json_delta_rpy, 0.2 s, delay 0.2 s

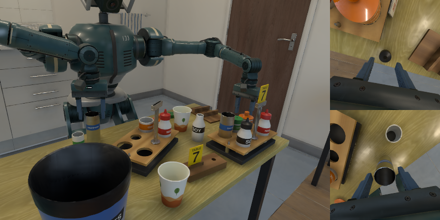R 305 -141 828, 0 0 -100, -32 -95 0, 63. L 436 487 782, 1 1 -100, -97 -25 -1, 52. Base. Camera 1054 -315 1155, -78 49 -37, 52 86 5

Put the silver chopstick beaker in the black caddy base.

{"right": {"position": {"x": 0.2, "y": 0.2, "z": -0.4}}}
